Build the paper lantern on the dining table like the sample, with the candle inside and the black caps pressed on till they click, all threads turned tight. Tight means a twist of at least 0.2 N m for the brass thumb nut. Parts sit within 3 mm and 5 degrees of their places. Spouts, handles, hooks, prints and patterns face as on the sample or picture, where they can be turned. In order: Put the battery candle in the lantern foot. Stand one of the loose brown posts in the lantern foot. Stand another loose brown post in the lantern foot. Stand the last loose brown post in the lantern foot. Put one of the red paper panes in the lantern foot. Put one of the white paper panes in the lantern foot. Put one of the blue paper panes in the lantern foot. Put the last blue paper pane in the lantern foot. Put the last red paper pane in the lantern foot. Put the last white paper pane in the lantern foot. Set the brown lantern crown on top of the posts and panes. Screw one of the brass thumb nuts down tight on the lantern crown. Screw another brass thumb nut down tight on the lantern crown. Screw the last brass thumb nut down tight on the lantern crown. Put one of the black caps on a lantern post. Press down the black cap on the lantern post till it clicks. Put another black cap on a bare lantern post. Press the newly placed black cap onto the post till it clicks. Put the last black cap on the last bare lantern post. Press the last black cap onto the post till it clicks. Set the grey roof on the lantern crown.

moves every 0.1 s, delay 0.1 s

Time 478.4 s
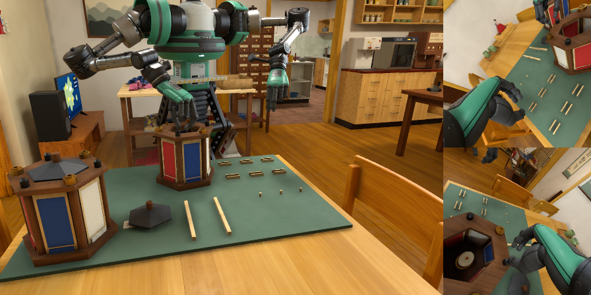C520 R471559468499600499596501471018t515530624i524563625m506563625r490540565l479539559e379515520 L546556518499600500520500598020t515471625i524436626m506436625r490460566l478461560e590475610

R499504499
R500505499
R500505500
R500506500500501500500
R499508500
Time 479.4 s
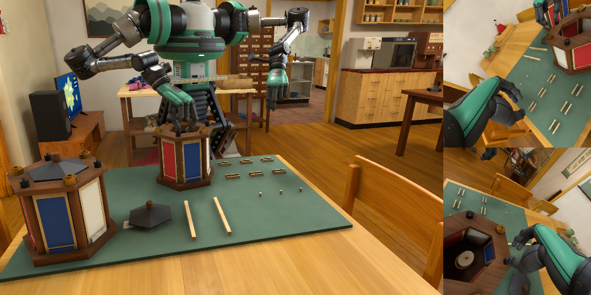C520 R471561468499600498596501470020t515530623i524565625m506565625r490540566l479539559e379516520 L546555518499600500520500598020t515471625i524436626m506436625r490460566l478461560e590475610

R500501498t500497502
hold
hold
Rt500500499
Rt499501499
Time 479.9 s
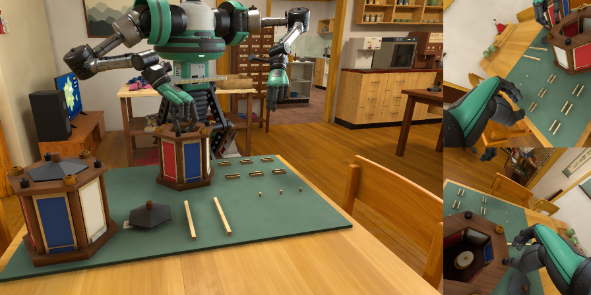C520 R472561468498600499596501471022t516527625i524565625m506565625r490540566l479539559e379516519 L546556517499600500520500598020t515471625i524436626m506436625r490460566l478461560e590475610

hold
R499502500t499498500i500502500m500503500
R499496501t500493500i500506500m500507500
R496489500500502499500t500492500i500506500
R483484498500506499500
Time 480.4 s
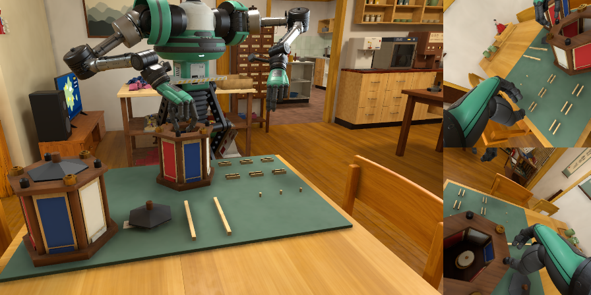C520 R471560468499600499595501470029t515524624i524569625m507569625r490540566l479539559e379515520 L546556517499600500520500598020t515471625i524436626m506436625r490460566l478461560e590475610

R468485496500509499500t500499500
R456493495499512499500
R450501493499515498500
R447506492500516498500
R446508492500517499500
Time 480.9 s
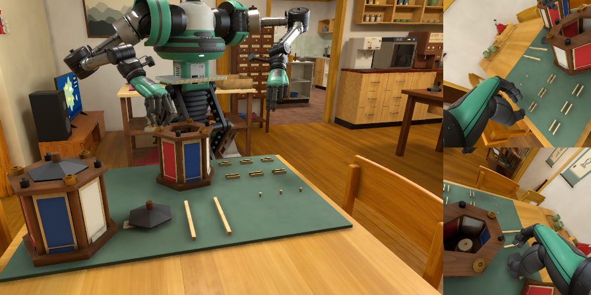C520 R452556465502600498587497451035t515522624i524571625m507572625r490540566l479539559e372517534 L546555518499600500520500598020t515471625i524436626m506436625r490460566l478461560e590475611

R447508493500518499500
R449508493500518498500
R450508493501518498500
R451507493501518499500
R452507492501518499500
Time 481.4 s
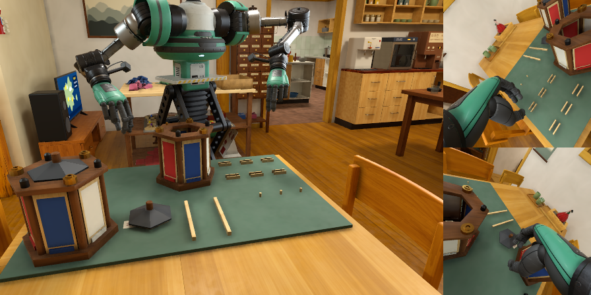C520 R424559461505600497567495426034t515522624i524571625m507572625r490540566l479539559e371522554 L546556518499600500520500598020t515471625i524436626m506436625r490460566l478461560e590475610

R454507491500518498500
R455507489500518498500
R455507487501518498500
R456507483501518498500
R458508480501518498500
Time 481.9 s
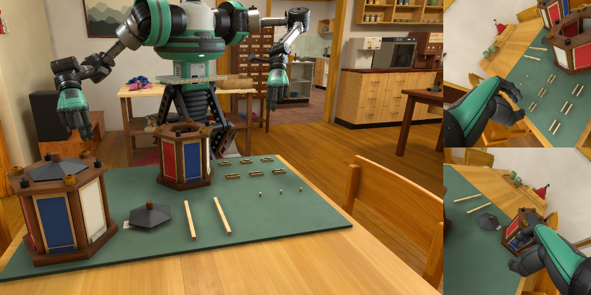C520 R400563455508600496539493408034t515522624i524571625m507572625r490540566l479539559e373524561 L546556518499600500520500598020t515471625i524436626m506436625r490460566l478461560e590475610

R461507474501518498500
R465509469501518498500
R473519468501517498500
R481532470502517498500
R490542476502517498500
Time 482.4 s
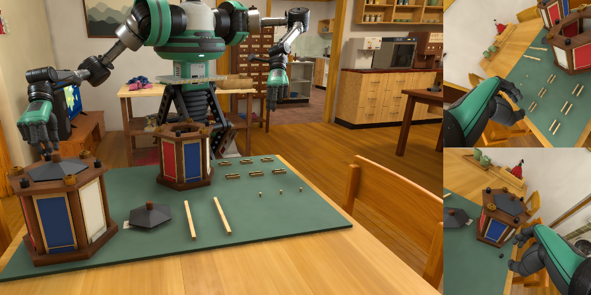C520 R381570441512599495507494400034t515522624i524571625m507572625r490540566l479539559e375526553 L546556518499600500520500598020t515471625i524436626m506436625r490460566l478461560e590475610

R498547482501517498500
R503549489501516499500
R506547492501514499500
R507541495501511499500
R507533497501509499500
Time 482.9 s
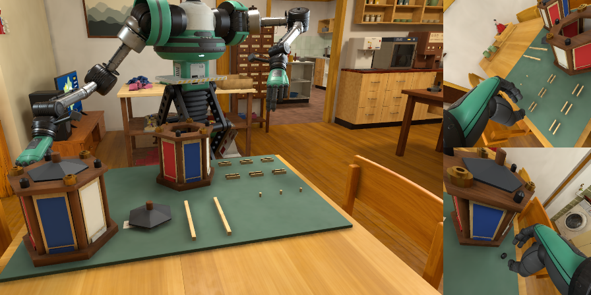C520 R380594433514599494479498402034t515522624i524571625m507572625r490540566l479539559e384533544 L546556518499600500520500598020t515471625i524436626m506436625r490460566l478461560e590475610

R506524498500506499500
R504516499
R502508500
hold
hold
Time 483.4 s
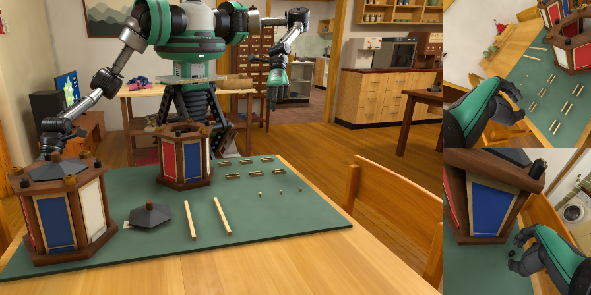C520 R382604433515599494472498404034t515522624i524571625m507572625r490540566l479539559e390537541 L546556518499600500520500598020t515471625i524436626m506436625r490460566l478461560e590475610

hold
R500505499501501500500
R500510498
R501513498
R500512500
R500507500
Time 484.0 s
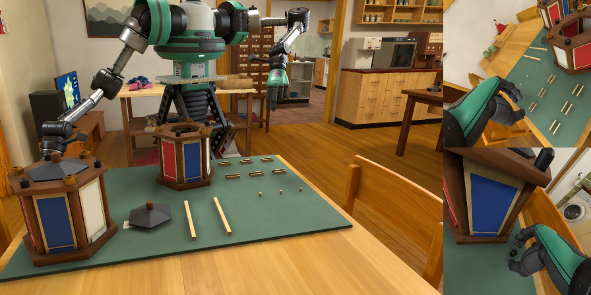C520 R382608432515599495471499404034t515522624i524571625m507572625r490540566l479539559e391537539 L546556518499600500520500598020t515471625i524436626m506436625r490460566l478461560e590475610

hold
hold
hold
Rt501509501i498496501m497495501
Rt501512500i498491498m498491497
Rt501513499i498491498m498491497
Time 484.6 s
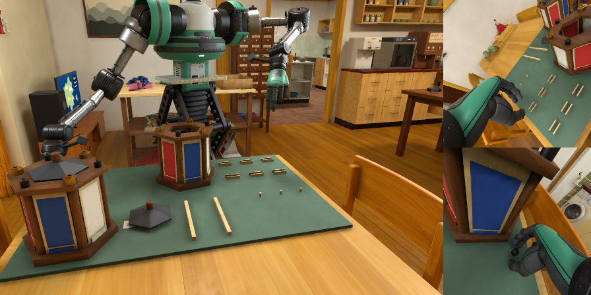C520 R382609432515599494471499404032t515523625i524571626m506571625r490540566l479539559e391538539 L546556518499600500520500598020t515471625i524436626m506436625r490460566l478461560e590475610

Rt502516497i499491497m500491496
Rt502515497i499492498m500492497
Rt502514496i500493498m500493497
Rt501517495i500492498m500492497
Rt500519493m500492496
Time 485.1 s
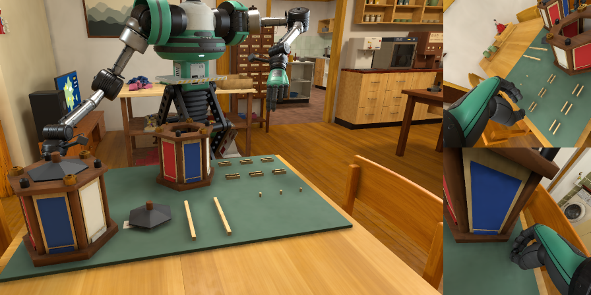C520 R382609432515599494471499404008t517538624i522561624m504560622r490540566l479539559e391538539 L546556518499600500520500598020t515471625i524436626m506436625r490460566l478461560e590475610

Rt499519493
hold
Rm502491495
Rt499516493
R500499500
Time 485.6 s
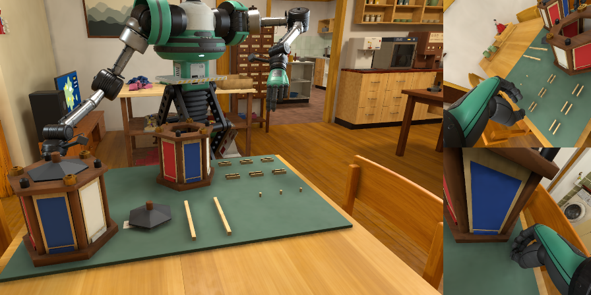C520 R382609432515599494471499404005t518540624i523561624m503561622r490540566l479539559e391538539 L546556518499600500520500598020t515471625i524436626m506436625r490460566l478461560e590475610

R499494500
R498487502500498501500
R499481507499493502500
R500478513499489502500
R502478520499485502500
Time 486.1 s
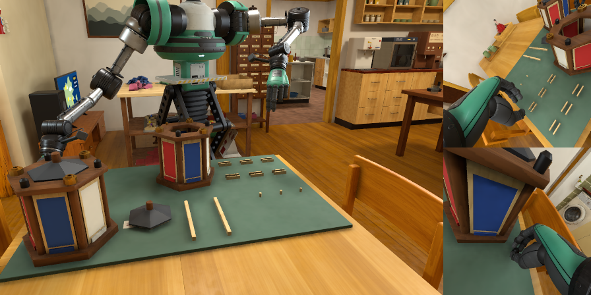C520 R382605433514599494475498403006t518540624i523561624m504561622r490540566l479539559e389537541 L546556517499600500520500598020t515471625i524436626m506436625r490460566l478461560e590475610

R505480525499483502500
R506483528499482502500
R507486528499481502500
R508487527499481502500e482483521
R509487525499482502500
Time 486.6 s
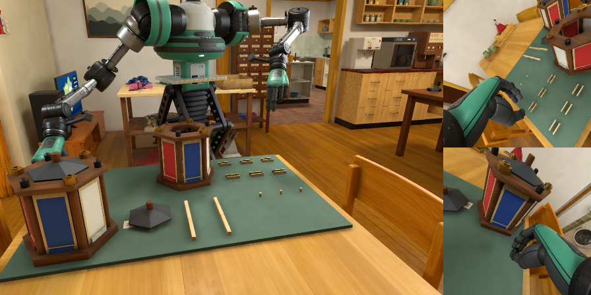C520 R384595446510599497506496400006t518540624i523561624m504561622r490540566l479539559e379530554 L546556518499600500520500598020t515471625i524436626m506436625r490460566l478461560e590475610

R511487523499482502500
R513488522500481502500
R514488521500481501500
R515488519500481501500
R516489518500481502500
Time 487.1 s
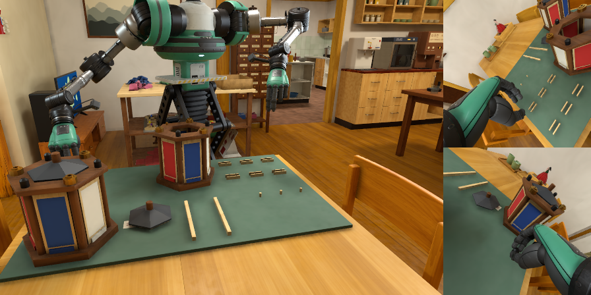C520 R391588459507600499539496408006t518540624i523561624m504561622r490540566l479539559e372523562 L546556518499600500520500598020t515471625i524436626m506436625r490460566l478461560e590475610

R516488516500481502500
R517488516500482501500
R518488515501482501500
R518489515501481501500e498497499
R518489514501481501500e502503499
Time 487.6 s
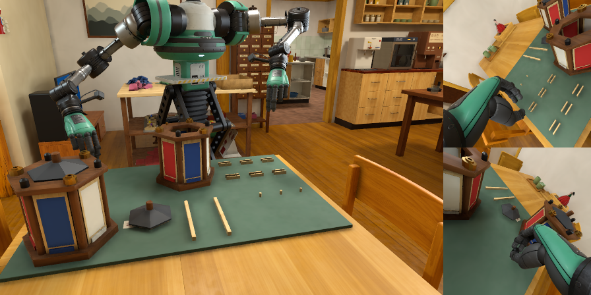C520 R399583468503600501568498427006t518540624i523561624m504561622r490540566l479539559e369519564 L546556518499600500520500598020t515471625i524436626m506436625r490460566l478461560e589475610

R519489514501482501500
R519488513501482501500
R519488513501481501500
R519489512501481501500
R519489512501482501500
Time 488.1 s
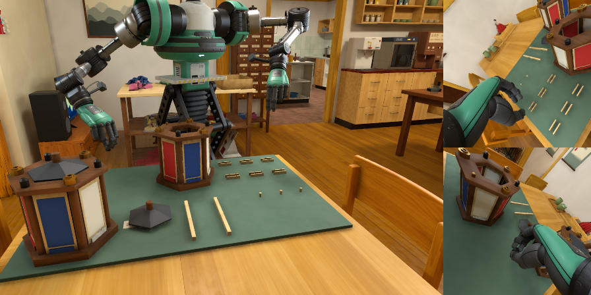C520 R409577475500600503589501454006t518540624i523561624m504561622r490540566l479539559e368518563 L546556518499600500520500598020t515471625i524436626m506436625r490460566l478461560e589475610

R519489513502482501500e499500489
R520489513502481501500e503505489
R520489512502481501500e502503487
R520488513502482501500
R520488513502482501500
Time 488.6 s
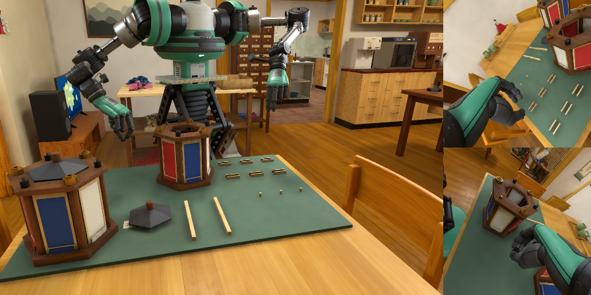C520 R420571482496600505599504487006t518540624i523561624m504561622r490540566l479539559e368517557 L546555518499600500520500598020t515471625i524436626m506436625r490460566l478461560e589475610

R521488513502482500500
R521488513503482500500
R522488514503481500500
R522487514503481500500
R522487514503482500500
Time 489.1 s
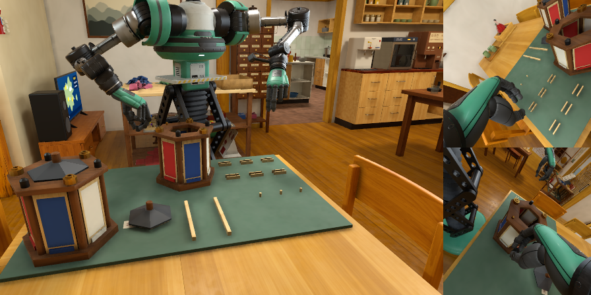C520 R431565489493599508598505521006t518540624i523561624m504561622r490540566l479539559e367514547 L546556518499600500520500598020t515471625i524436626m506436625r490460566l478461560e590475610

R522487515503482500500
R524487515503482500500e502488471
R525487516503483500500e503486469
R524489515503484500500
R522493515503486499500
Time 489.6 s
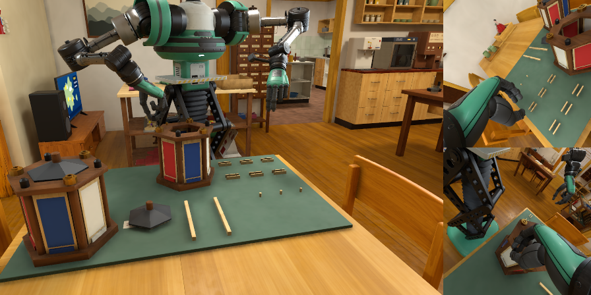C520 R443558497489599510585504552006t518540624i523561624m504561622r490540566l479539559e368509532 L546556518499600500520500598020t515471625i524436626m506436625r490460566l478461560e589475610

R517500513502488499500
R513506511502490499500
R507510507502494499500
R502511503501497500500
R499507501
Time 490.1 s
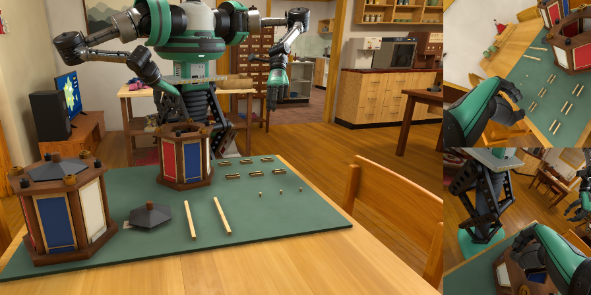C520 R451559504487598512573501568006t518540624i523561624m504561622r490540566l479539559e371504521 L546556518499600500520500598020t515471625i524436626m506436625r490460566l478461560e590475610

hold
hold
hold
hold
R501501500
R501502499500501500500
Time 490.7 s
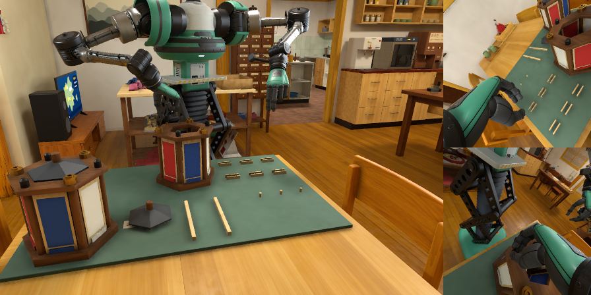C520 R451561504487598512572501569006t518540624i523561624m504561622r490540566l479539559e372504521 L546556518499600500520500598020t515471625i524436626m506436625r490460566l478461560e590475610

R501503499
R501503499
R500504499
R500504499
R500504500
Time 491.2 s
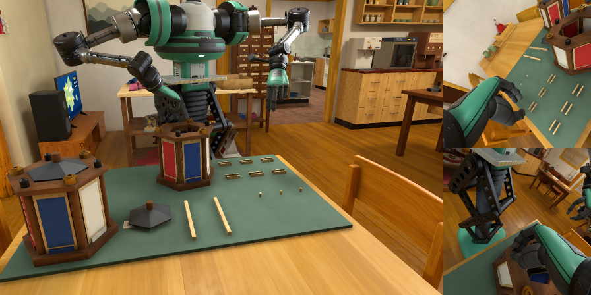C520 R451563503487598512573501568006t518540624i523561624m504561622r490540566l479539559e372504520 L546556518499600500520500598020t515471625i524436626m506436625r490460566l478461560e590475610

R500504500
hold
R501501500
hold
R500500500
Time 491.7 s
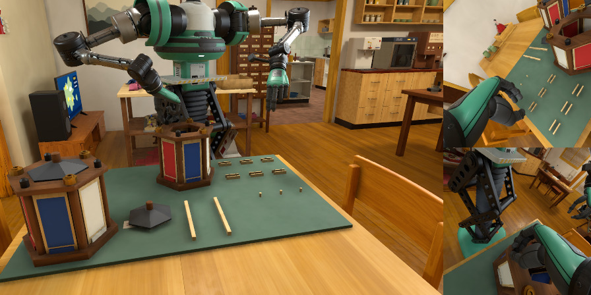C520 R451564503487598512573501568006t518540624i523561624m504561622r490540566l479539559e372504520 L546556518499600500520500598020t515471625i524436626m506436625r490460566l478461560e590475610

hold
hold
Rt499508497i499496499m500495498
R500499500t500499500i500499500m500499500
Ri500501500m500501500
R500498500t500499500i500502500m500502500
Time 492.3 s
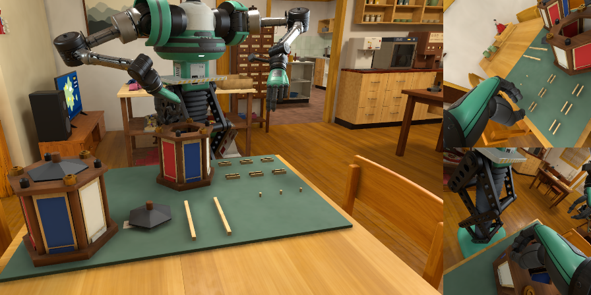C520 R451564503487598512573501568007t518539624i523561624m504561622r490540566l479539559e372504520 L546556518499600500520500598020t515471625i524436626m506436625r490460566l478461560e590475610

R500494500t500499500i500503500m500503500
R500489501e498495500
R502489503499500498500t500499500e497497503
R504491504497500497500t499496500m501501501
R505495505495500496500t498493500m502502502
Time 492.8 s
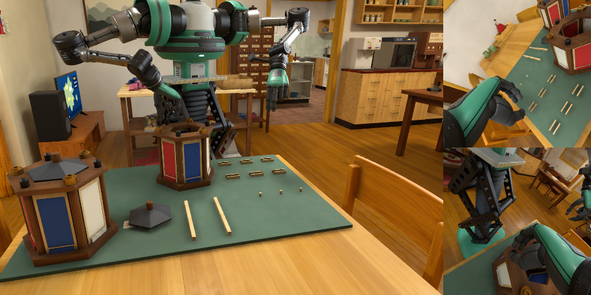C520 R452561504488599511573501568012t518537624i523564624m504565623r490540566l479539559e372503521 L546555517499600500520500598020t515471625i524436626m506436625r490460566l478461560e590475610

R505498505495500496500t498493500i501500501m502501502
R505500506495500496500t498495500m501500501
R505500506495500496500m501498501
R505500505496500496500
R504500504497500497500
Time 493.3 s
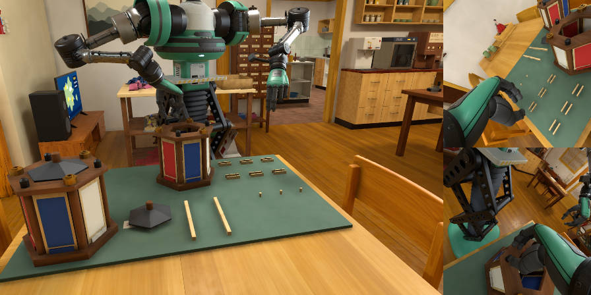C520 R455560506495600503573502568020t516529624i524564625m506566625r490540566l479539559e370506526 L546556518499600500520500598020t515471625i524436626m506436625r490460566l478461560e590475610

R503499502498500498500
hold
hold
hold
R500502500
R500504500
